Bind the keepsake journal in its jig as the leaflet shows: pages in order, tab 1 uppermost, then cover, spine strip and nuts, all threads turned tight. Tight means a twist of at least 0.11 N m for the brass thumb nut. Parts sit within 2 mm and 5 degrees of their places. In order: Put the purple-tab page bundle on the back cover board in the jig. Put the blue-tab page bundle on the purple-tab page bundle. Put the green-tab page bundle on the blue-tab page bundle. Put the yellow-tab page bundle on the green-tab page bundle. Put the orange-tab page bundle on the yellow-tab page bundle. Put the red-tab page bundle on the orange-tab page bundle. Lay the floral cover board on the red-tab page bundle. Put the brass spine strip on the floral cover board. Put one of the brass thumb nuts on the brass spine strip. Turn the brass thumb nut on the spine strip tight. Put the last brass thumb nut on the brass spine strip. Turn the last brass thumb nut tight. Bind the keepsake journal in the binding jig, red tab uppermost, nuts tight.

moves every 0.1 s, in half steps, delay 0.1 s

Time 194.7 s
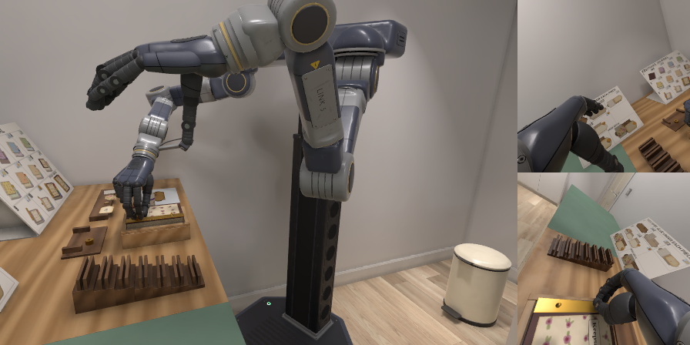C515 R426575416499599489489489401002t525542622i523556624m507562626r490543556l478542550e411507522 L461510347454587517588544516096t515512623i521394624m504394625r487393622l472396602e533537380

Rt491485502i500509501m499504500l501498505
Rt489486501i500508501m499501500r500498507l500499504
Rt495496501i500504501r500500504l500499506
R502498502500496500500t499501500r500500502
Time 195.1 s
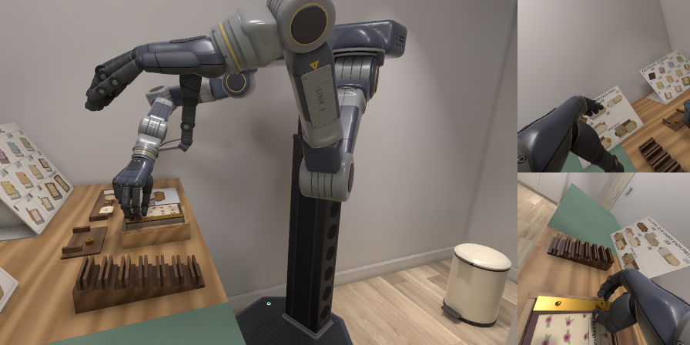C515 R426575417499599490489490401025t516526624i523565625m507568625r490541560l479540554e411507522 L461510347454587517588544516096t515512623i521394624m504394625r487393622l472396602e533537380

R502498502500482500500r500500502l501499504
R502498500500466500500r500500502e488452486
R500496500500458500500r500500502e494472486
R498496500500456500500r500500502
